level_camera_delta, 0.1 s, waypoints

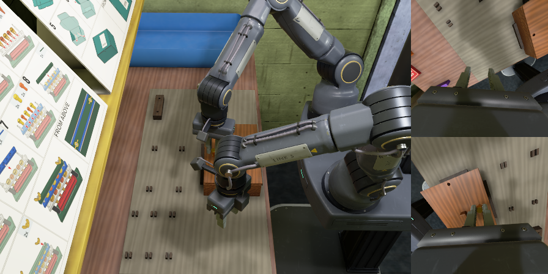R 22 915 799, 0 100 0, -96 0 28, 14. L 54 871 546, 0 100 0, 62 0 78, 41. Base. Camera 1050, 0 73 68, 100 0 0

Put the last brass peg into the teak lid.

R546496440500499500486 L500500500500500500500 B500500500
